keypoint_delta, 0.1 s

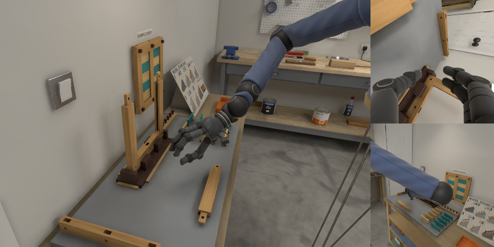R 2 489 702, -75 53 -40, -41 -84 -35, 48, tips 0 -36 177, 15 35 178, -15 35 178. Base. Camera 637, 2 46 89, 100 -4 0

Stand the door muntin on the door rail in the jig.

R506497502509513513520517478t500500499i500500500m500500500 B500500500
